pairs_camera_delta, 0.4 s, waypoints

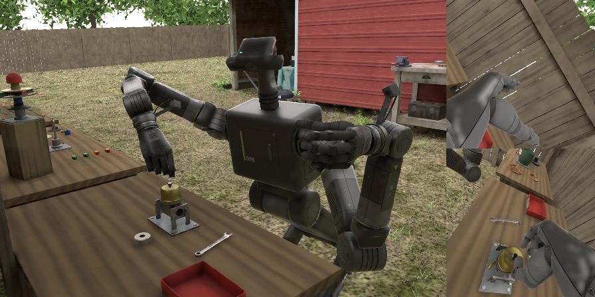R -149 77 1104, 18 92 34, 40 24 -88, 8, tips 17 30 106, 18 64 108, 6 43 74, -10 40 66, -21 39 60. L 152 -32 745, -99 -14 2, 6 -29 95, 96, tips 15 12 123, 21 -106 124, 4 -106 125, -13 -107 122, -28 -104 102. Base. Camera 1378, -4 -96 -28

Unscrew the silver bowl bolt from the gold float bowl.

R: position x=+1 y=-2 z=+0 rotation rx=+1.8 ry=+46.3 rz=+2.6 grip=-1 thumb thumb_x=+1 thumb_y=+0 thumb_z=+0 index index_x=+0 index_y=+0 index_z=+0 middle middle_x=+0 middle_y=+0 middle_z=+0 ring ring_x=+0 ring_y=+0 ring_z=+0 little little_x=+0 little_y=+0 little_z=+0 | L: position x=+0 y=+0 z=+0 rotation rx=-0.1 ry=+0.0 rz=+0.0 | base forward=+0 left=+0 turn_left=+0.0
